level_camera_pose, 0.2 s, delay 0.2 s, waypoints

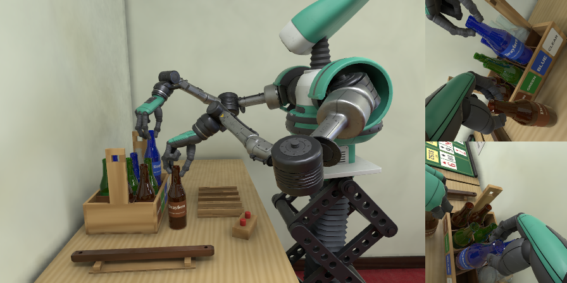R -215 184 951, -1 100 0, -64 0 -77, 20, tips 15 29 124, 24 63 125, 6 65 125, -10 43 56, -22 42 51. L -114 271 821, -23 94 -24, 91 12 -39, 23, tips 14 -27 125, 24 -65 126, 6 -64 126, -10 -40 66, -21 -39 60. Base. Camera 1238, 0 21 98, 100 1 0
R446546488499600500436500423020t500500500i500500500m500500500r500500500l500500500 L471568455477594476591512461023t500500500i500500500m500500500r500500500l500500500 B500500500

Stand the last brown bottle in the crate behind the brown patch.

R447562488499600500436500423006t502520493i498490497m500489495l501499501 L471568455478595477592512462006t503477492i498511496m500511495r500500498l500500498
